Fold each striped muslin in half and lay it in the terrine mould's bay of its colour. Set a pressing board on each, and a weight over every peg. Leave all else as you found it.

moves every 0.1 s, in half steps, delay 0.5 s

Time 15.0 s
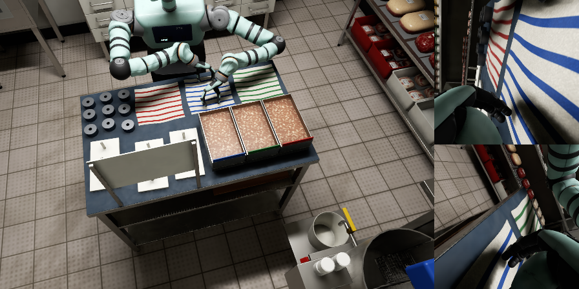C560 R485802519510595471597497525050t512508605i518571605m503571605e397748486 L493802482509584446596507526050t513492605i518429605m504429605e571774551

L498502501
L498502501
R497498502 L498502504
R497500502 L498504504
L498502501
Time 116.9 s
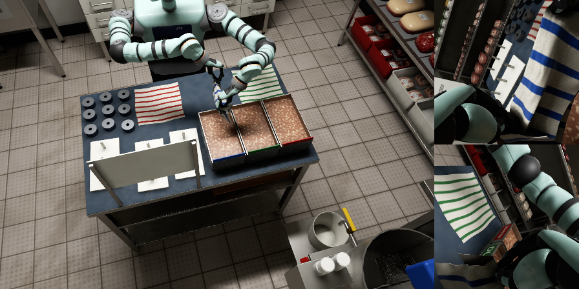C560 R499755473509594468597500526000t515541602i518552604m505540605e403729490 L510760438509593466597501525000t512444595i517461600m501446604e551750517

R519500461489500497500 L514500460488498495500
R516504468492500498500 L512504468489500497500
R514508476492500498500 L511508475492500498500
R509512483 L508512482
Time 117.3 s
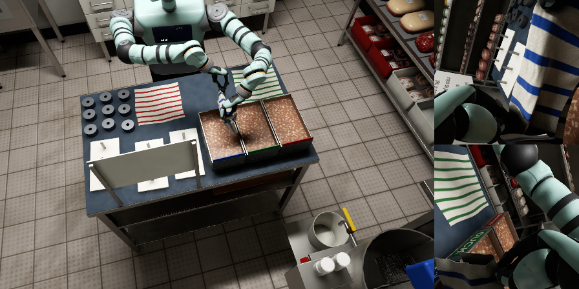C560 R505755462510591460597500526000t515541602i518552604m505540605e410730492 L514760426510590458597501525000t512444595i517461600m501446604e545750513

R504512491496502498500 L503512489496500498500
R502512499 L501512497
R499512503 L499510503
R500506504 L498506504
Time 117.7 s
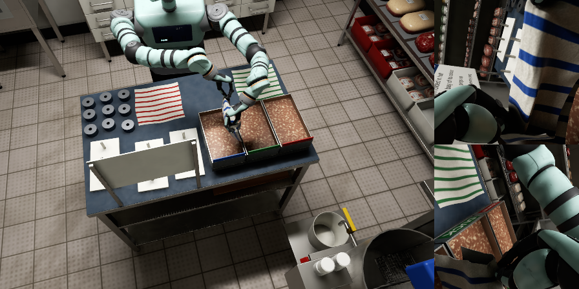C560 R509756453512588455597500526000t515541602i518552604m505540605e417733494 L518762417512587452597501525000t512444595i517461600m501446604e540750509

R500502504 L498502504
L498500504
hold
R495496503
